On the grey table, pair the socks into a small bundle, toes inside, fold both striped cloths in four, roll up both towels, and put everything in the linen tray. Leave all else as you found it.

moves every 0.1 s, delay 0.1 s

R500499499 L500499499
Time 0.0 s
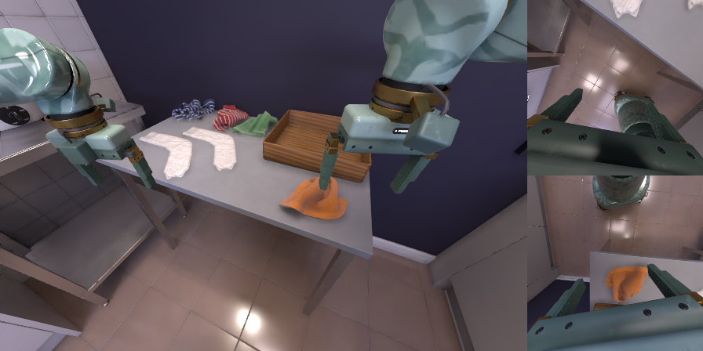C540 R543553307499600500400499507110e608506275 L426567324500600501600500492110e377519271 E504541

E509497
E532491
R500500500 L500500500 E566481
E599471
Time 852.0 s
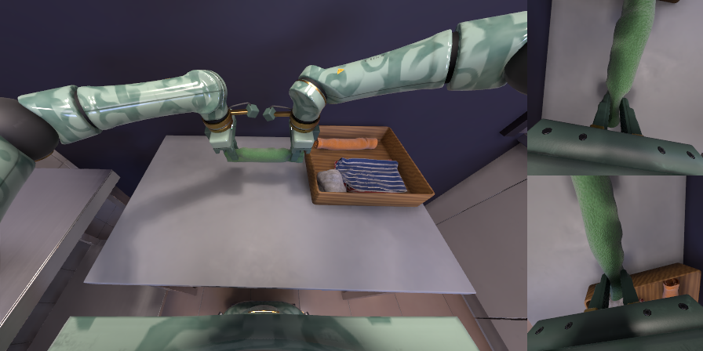C551 R526597352497599516501484599019e583515305 L482597352516597516499516401018e412540306 E500552

R508479520510500500500 L509480520510500499497e508490503
R504488511506500500497 L505488512507500499500
L501495504
hold
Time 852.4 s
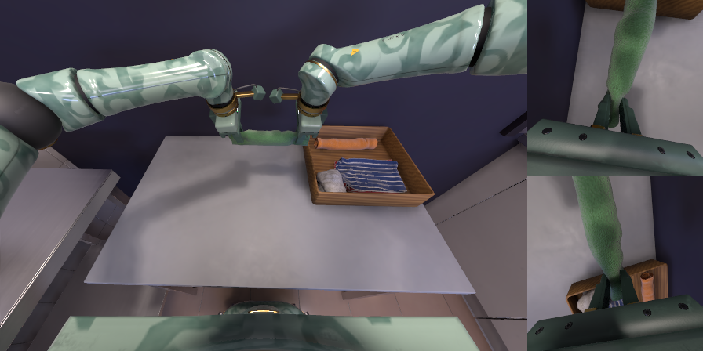C551 R529589360497596528501472596018e585511303 L486589361516594528499529404017e415537307 E500552

hold
R501500499501500500500
hold
R500499500
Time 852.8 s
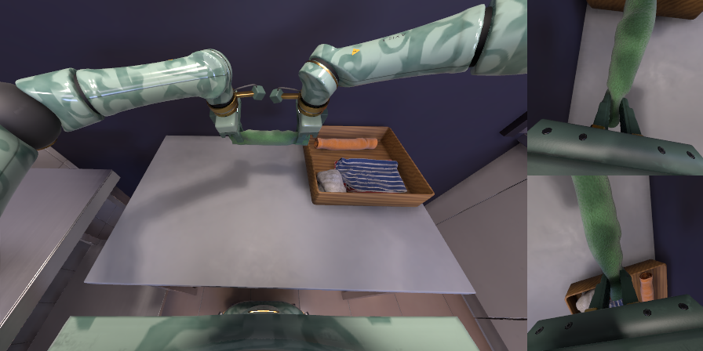C551 R530589360497596529501471596018e585511303 L486589361516594529499529404017e415537307 E500552

hold
hold
hold
B500499500
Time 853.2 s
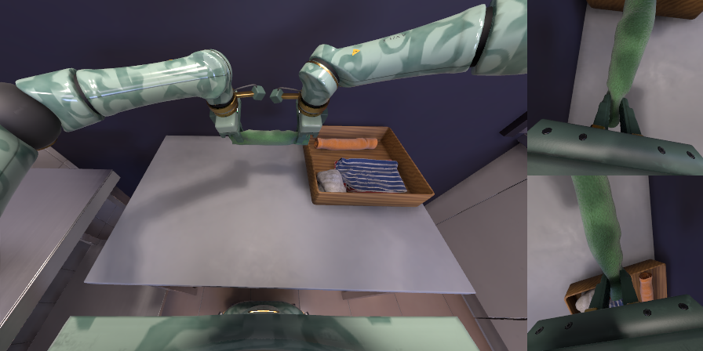C551 R530589360497596529501471596018e585511303 L486589360516594529499529404017e415537307 E500552

B500493500
B500484500
B500474500
B500465500
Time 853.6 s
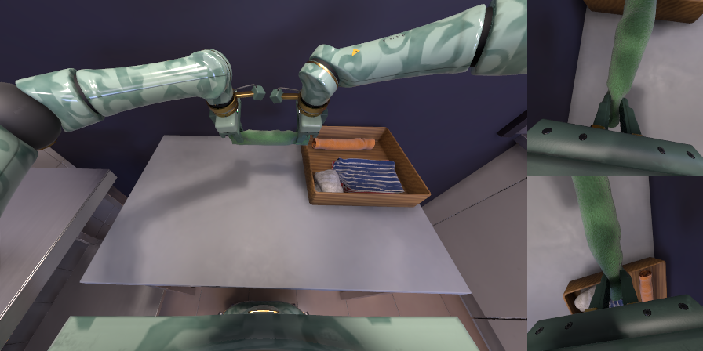C551 R530589360497596529501471596018e585511303 L486589360517594529499529404017e414537307 E500552

B500457500
B500450500
B500445500
B500441500
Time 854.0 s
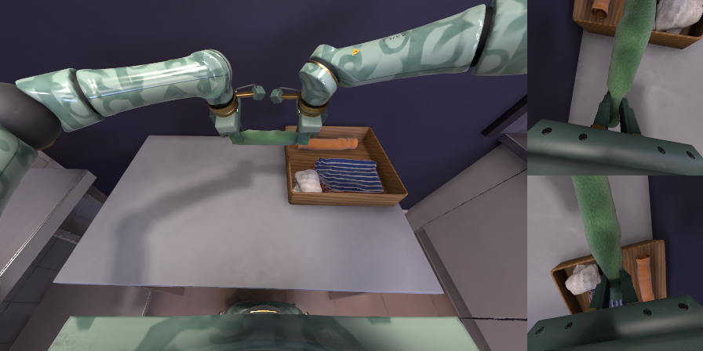C551 R530589360497596529501471596018e583511303 L486589360517594529499529404017e412537307 E500552

B500439500
B500438500
B500438500
B500440500
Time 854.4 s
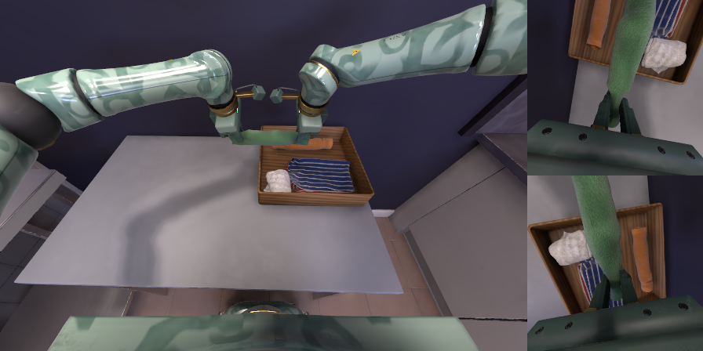C551 R530589360497596529501471596018e582511303 L486589360516594529499529404017e412537307 E500552

B500444500
B500450500
B500456500
B500464500
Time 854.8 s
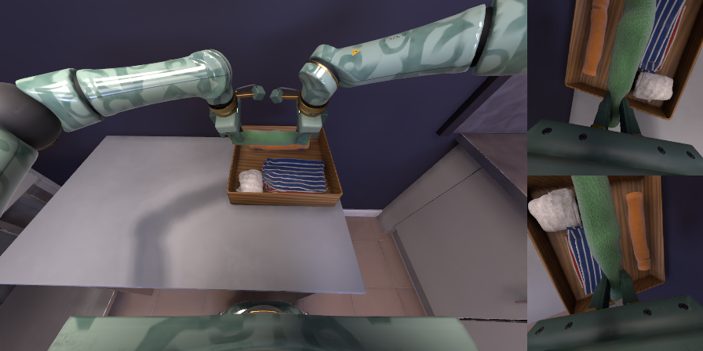C551 R530589360496596529501471596018e583511303 L486589360516594529499529404017e412537307 E500552

B500472500
B500482500
B500492500
hold
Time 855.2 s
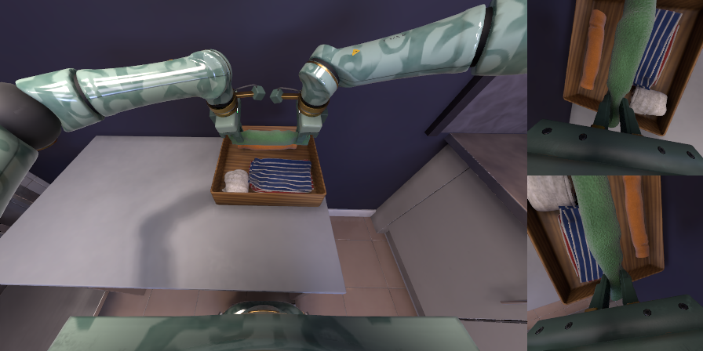C551 R529589360496596529501471596018e584511303 L486589360516594529499529404017e414537307 E500552

hold
hold
hold
hold
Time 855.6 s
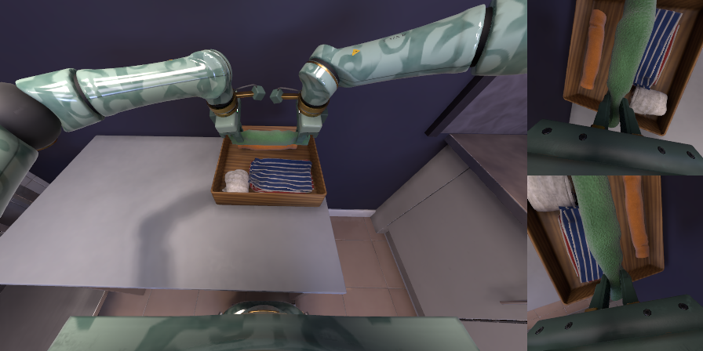C551 R530589360497596529501471596018e585511303 L486589360516594529499529404017e415537307 E500552

hold
R499510507496500500500 L499510507496500500500
R500521515493500500500 L499522515493500500500
R499531521491500500500 L499531521491500500500
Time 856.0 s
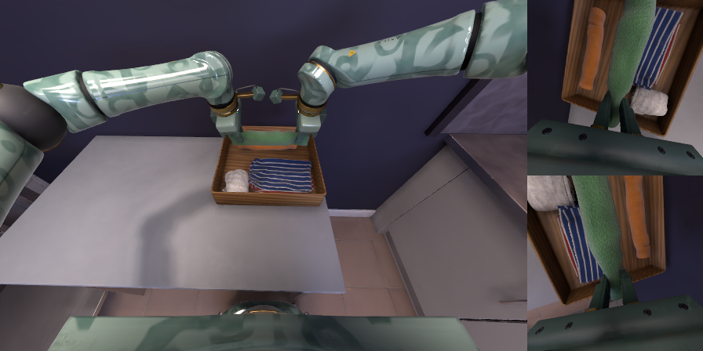C551 R530592363497597526501474597018e584513304 L486592363516595525499526403017e416538308 E500552

R499533522491500500500 L498533523491500500500
R499532519491500500500 L498532521491500500500
R499530517492500500500 L499531517492500501500
R500529514494500500500 L500530513494500501500
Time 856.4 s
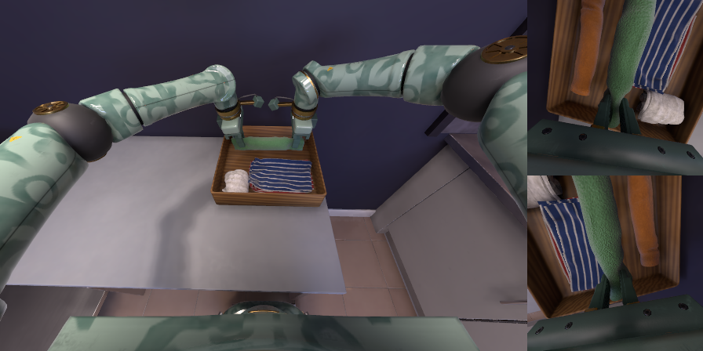C551 R529606371496599512501488599018e575526309 L485605372516598511499512401017e427546310 E500552

R500528510496500500500 L500528510496500500500
R500525507497500500500 L500524508497500500500
R500521506497500499500 L500520506497500500500
R500516506500500500500 L500516505500500500500
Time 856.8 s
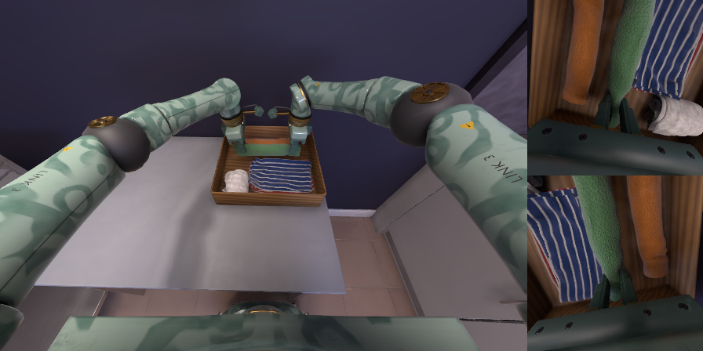C551 R530617375496600505501495600018e564539311 L485617376516599504498505400017e440553311 E500552

R499512505502500500500 L500513504503500500500
R500509504504500500500 L500509504504500500500
R500507504505500500500 L500507504504500500500
R500506504507500500500 L500506505507500500500
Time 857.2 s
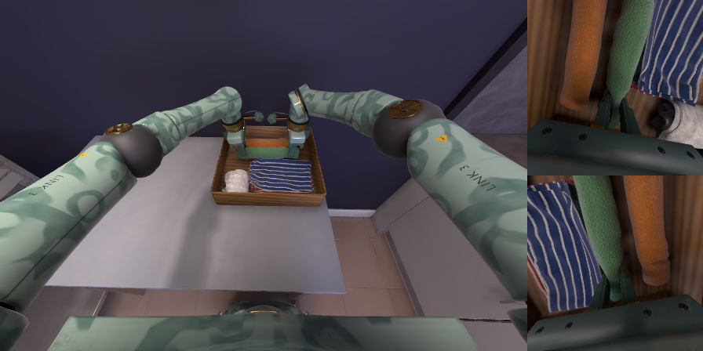C551 R529623378496600508501492600018e560545311 L485623378516598507499508400017e445556310 E500552

R501505505509500500500 L500504506510500501500
R500503506511500500500 L499503506511500500500
R500502506511500500500 L500503506511500500500
R500502506511500500500 L500503506511500500500e484499499
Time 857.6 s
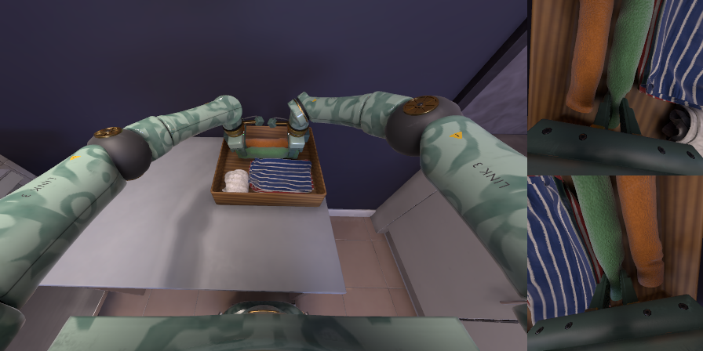C551 R529625380497598521501479598018e565544311 L485625381516597521498521402017e439557310 E500552

R500503505511500500500 L500503505511500500500
R500503504511500500500 L500502505511500500500
R500502504510500500500 L500503504510500499500
R500502504510500500500e508501499 L499502504510500499500
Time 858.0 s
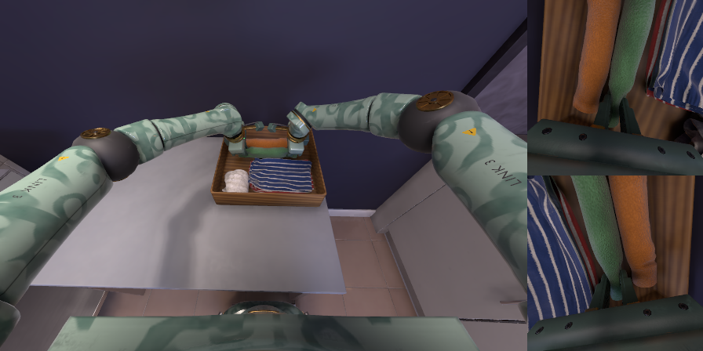C551 R529626383497593536501464593018e569542311 L485626383516592536499536407016e433557309 E500552

R500502503509500500500 L500502503509500500500
R500501501506500500500 L500501502506500500500
R500500501502500500497
hold
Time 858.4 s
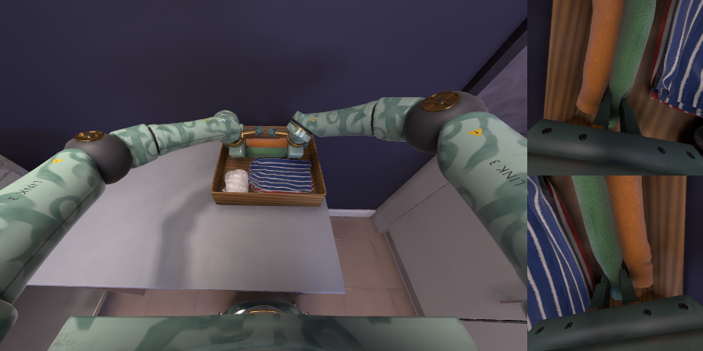C551 R529627384497589546501454589017e571542311 L485627385516588545499546411016e429558309 E500552

hold
hold
hold
R501498498496500500500 L500498498495500500500
R501497496491500500500 L500497496490500500500
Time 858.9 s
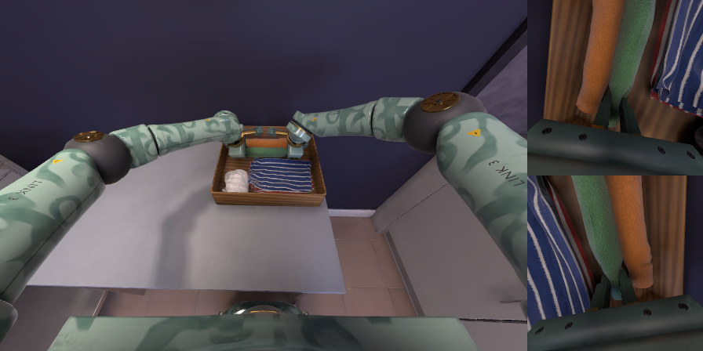C551 R529627384497589545501455590017e571542311 L485627384516588544499545411016e429558308 E500552

R500496494489500500500 L501496494489500500500
R500496494488500500500 L500496494489500500500
R500496495488500500500 L500496494488500501500
R499497496489500500500 L500497496488500500500
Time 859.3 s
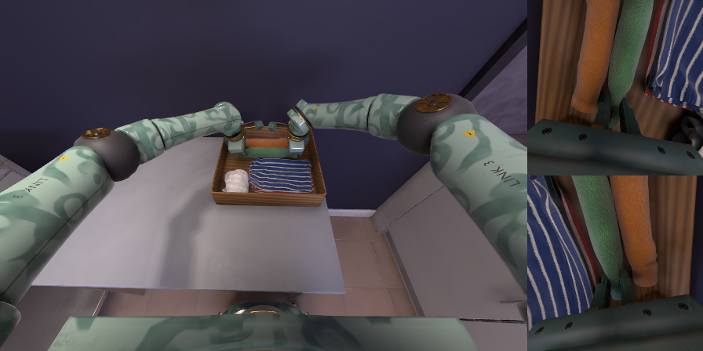C551 R530626382497596529501471596016e569543311 L485626382516594529499530405016e434557309 E500552

R500500498493500500500 L501500498493500500500
R499502500 L500502500
R500504501 L500503501
R500504502 L500504502
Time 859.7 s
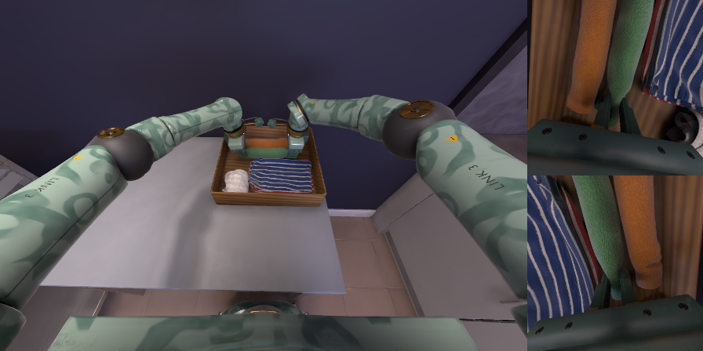C551 R529626381497598521501479598016e564546311 L485626382516596521499521402016e440557310 E500552

R500503504 L500504504
R500503505 L500503505
R500502505 L500502505
R500502505 L499502505
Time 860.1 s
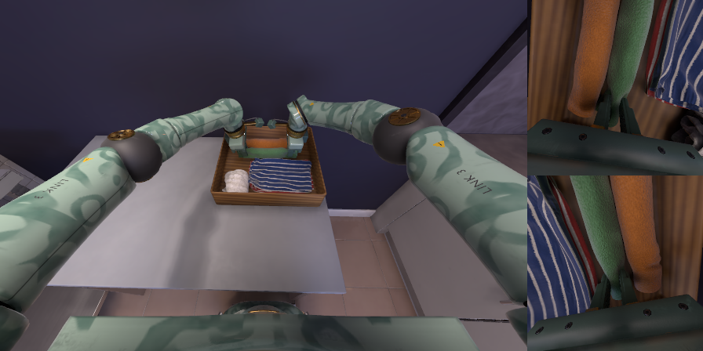C551 R529628383497598521501479598016e561549311 L486628384516596521499521402016e444558309 E500552

R500501504 L500502503
hold
hold
hold
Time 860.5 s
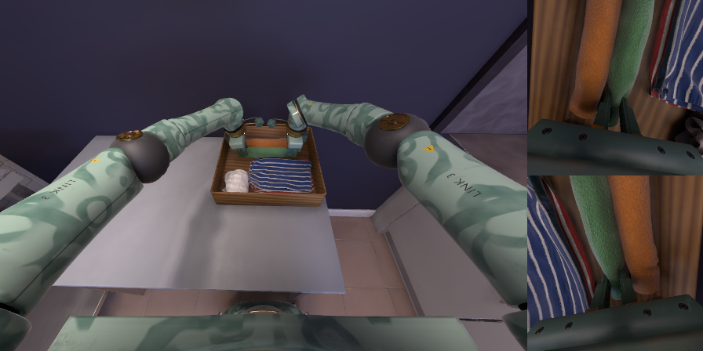C551 R529628385497598521501479598016e558551310 L485628385516596521499521402016e447559309 E500552

R500499500500500500493 L500500500500500500494
R500499499500500500503 L500499500500500500504
R500498499501500500500 L500498499
R500498499501500500510 L500498499501500500509
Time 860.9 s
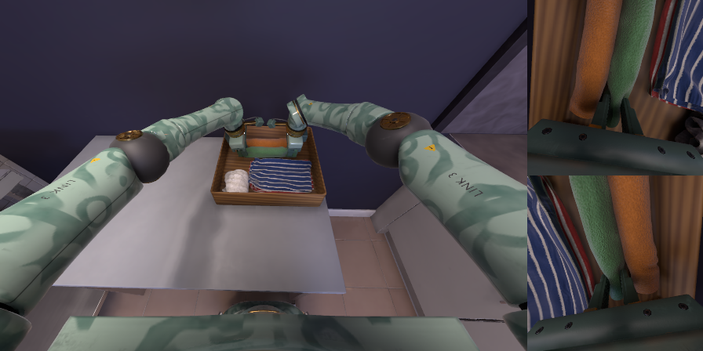C551 R529628384497598521501479598020e559550310 L485628385516596521499521402021e447559309 E500552

R500497498 L500497499
R500496498 L500496498501500500500
R501492498501500500500 L500493498
R500489497501500500504 L500489497501500500504
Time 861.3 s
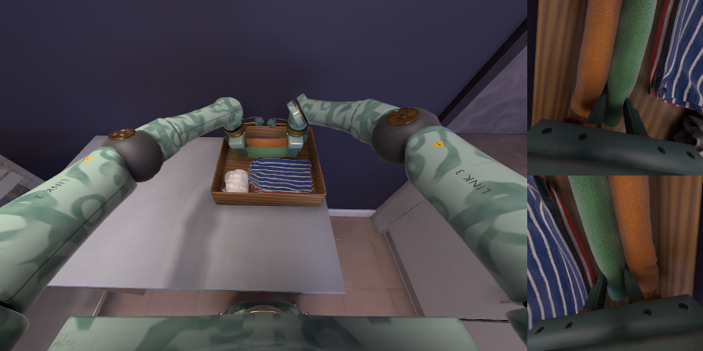C551 R529627384497597522501478598030e561549310 L485627384516596522499523403030e444558309 E500552

R500484496501500500500 L500484496
R500481495 L499480495501500500500
R501478494501500500500 L499478494e484485502
R500476493501500500505 L500476493501500500505
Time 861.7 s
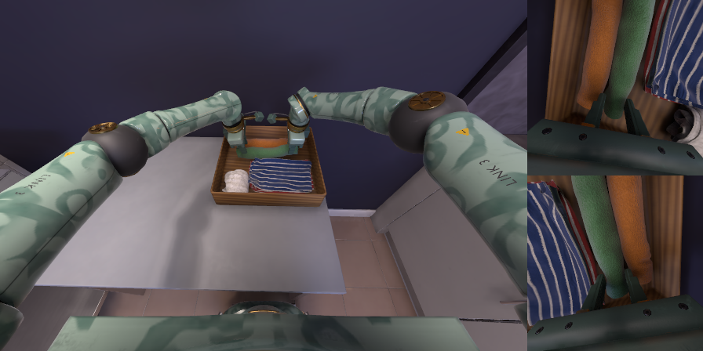C551 R529620382497597524501476597034e565542311 L485620383516596523499524403034e438555310 E500552

R500472491 L501473491
R500470488501500500503 L500470489501500500503
R500466485 L500466486501500500500
R500465483501500500503 L500464483501500500503
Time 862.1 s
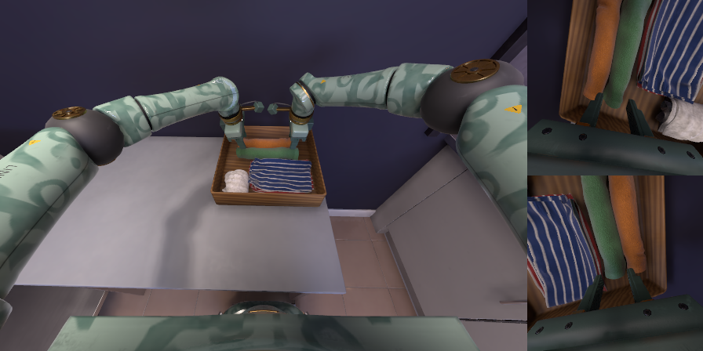C551 R529608378497597526501474597042e572532310 L485608379516595525499526403042e431548311 E500552

R501467484501500500500 L500467484501500500500
R500473486501500500500 L500473487501500500500
R500485492 L500484492
R500495497
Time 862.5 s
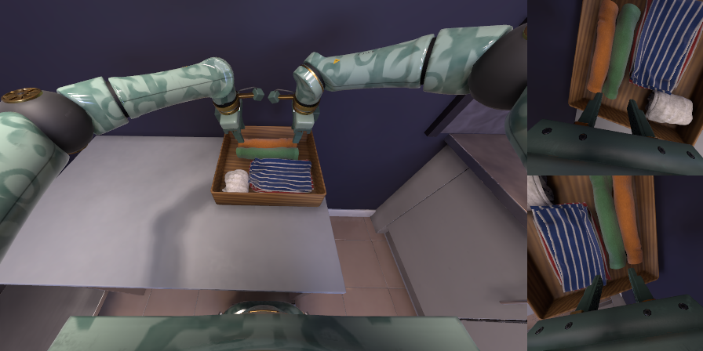C551 R529596373497596528501472596045e578521308 L485596373516595527499528404045e423541310 E500552

hold
hold
R504493487501500501508 L497493487501500500509e488491497
R508487475502500501516 L492487475502500501517
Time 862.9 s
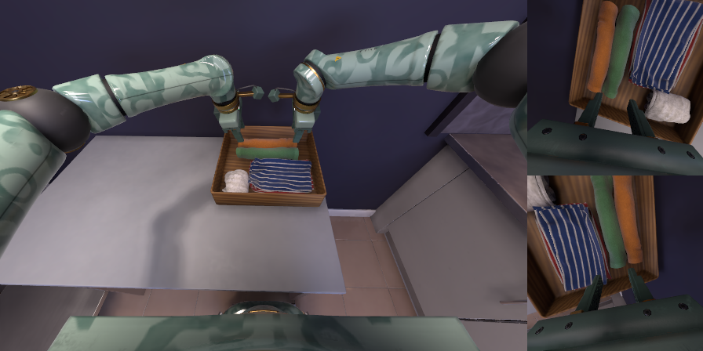C551 R529595372497596527501473596050e579520307 L485595372516595527499527404047e422540309 E500552

R512482466 L488482466
R513482462501500501509 L487481463501499501508
R514483460501500501500 L486483461501499502500
R514485460501500501505 L485485460501500502505
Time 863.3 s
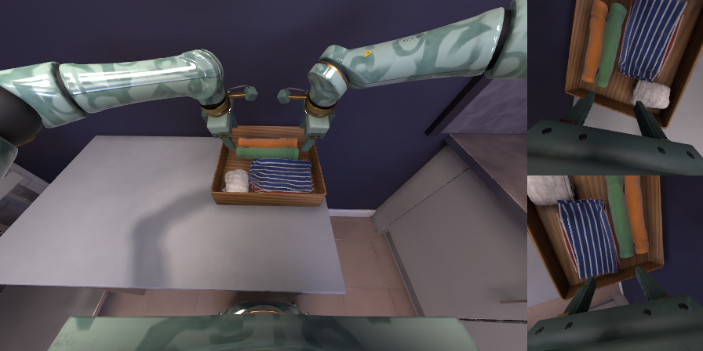C551 R534588358495595530501470595070e590512301 L480588358514594530499531405070e412533306 E500552

R516488459 L484488459501500501500
R517491458500499500505 L482490458501499501505
R518492456501499500500 L481492457
R520493455501500500505e528490473 L480493456500500502505
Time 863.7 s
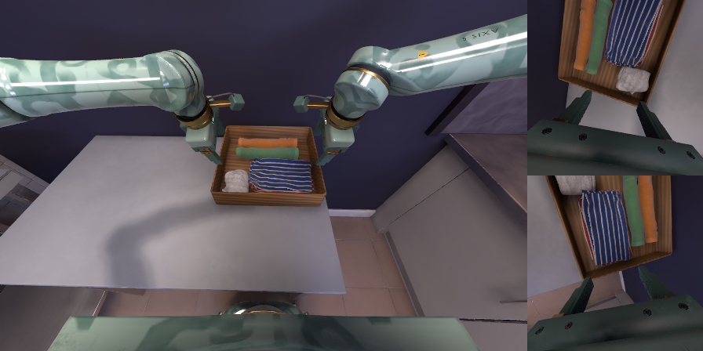C551 R541583341494595532501468595080e602506292 L473583341512594533499533406080e400528299 E500552

R520493456 L480494456500500502500
R519494459500500501505 L480494459500500501505
R516496464e527506476 L482495464500500501500
R514497470500500500500e523510481 L486496470500499502500
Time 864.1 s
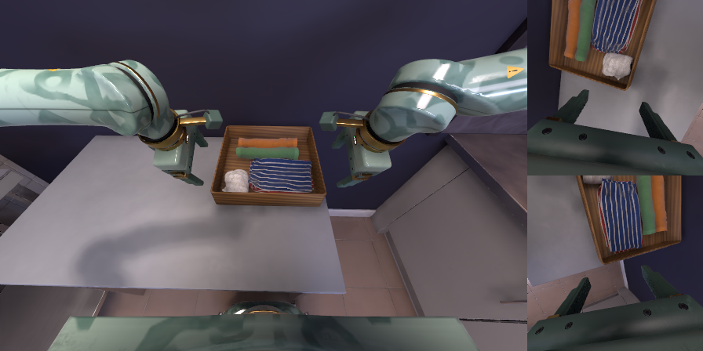C551 R549580323493594534501466594090e614503281 L464581324511594534499534406090e389525290 E500552

R508498483e513508490 L492497483
R503499494500500500500 L497499494
L499500499500500500500
L500500500
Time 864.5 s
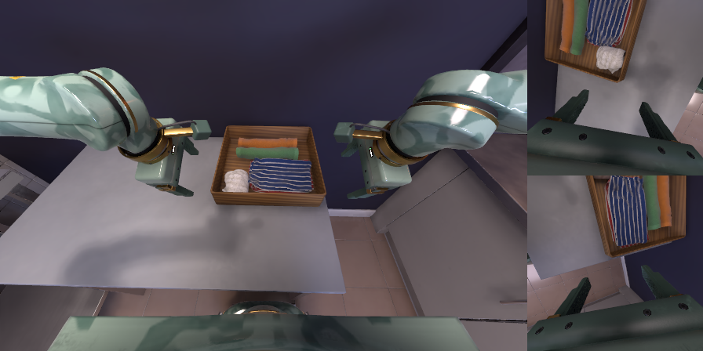C551 R552580317493594534501466594090e620507275 L461580318509594534499534406090e385524286 E500552

hold
hold
hold
hold
